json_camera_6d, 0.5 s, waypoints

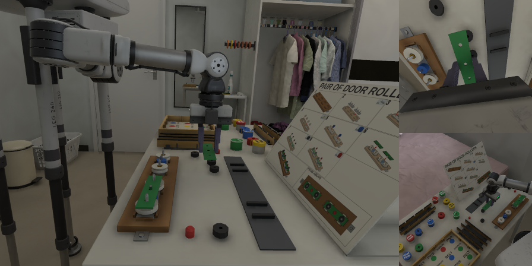R 25 42 658, -4 97 24, 100 3 5, 31. Base. Camera 274, 4 -97 -25
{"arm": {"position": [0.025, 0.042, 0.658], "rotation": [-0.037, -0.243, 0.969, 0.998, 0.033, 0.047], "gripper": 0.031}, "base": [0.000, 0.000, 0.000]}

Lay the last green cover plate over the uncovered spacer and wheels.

{"arm": {"position": [-0.085, 0.037, 0.644], "rotation": [-0.037, -0.250, 0.968, 0.999, 0.026, 0.045], "gripper": 0.000}, "base": [0.000, 0.000, 0.000]}
